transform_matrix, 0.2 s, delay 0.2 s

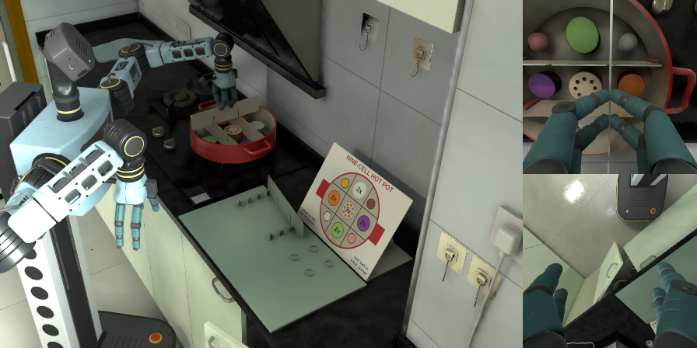R 329 -290 339, 0 0 -100, 0 100 0, 112, tips 19 -66 131, 19 66 131, -19 66 131, -19 -66 131. L 331 541 188, 0 1 -100, -67 75 0, 0, tips 19 6 130, 19 -6 130, -19 -6 130, -19 5 130. Base. Camera 784 -1273 1213, -14 80 -58, 98 18 0
right matrix: -1.000 0.000 0.000 0.329 0.000 1.000 0.002 -0.290 0.000 0.002 -1.000 0.339; gripper: 0.112; thumb: 0.019 -0.066 0.131; index: 0.019 0.066 0.131; middle: -0.019 0.066 0.131; ring: -0.019 -0.066 0.131
left matrix: -0.746 -0.666 0.000 0.331 -0.666 0.746 0.006 0.541 -0.003 0.004 -1.000 0.188; gripper: 0.000; thumb: 0.019 0.006 0.130; index: 0.019 -0.006 0.130; middle: -0.019 -0.006 0.130; ring: -0.019 0.005 0.130
base: 0.000 0.000 0.000

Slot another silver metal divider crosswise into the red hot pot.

right matrix: -1.000 0.000 0.000 0.328 0.000 1.000 0.003 -0.291 0.000 0.003 -1.000 0.339
left matrix: -0.746 -0.666 0.000 0.332 -0.666 0.746 0.006 0.541 -0.004 0.004 -1.000 0.177; thumb: 0.019 -0.016 0.117; index: 0.019 0.028 0.105; middle: -0.019 0.027 0.105; ring: -0.019 -0.028 0.104
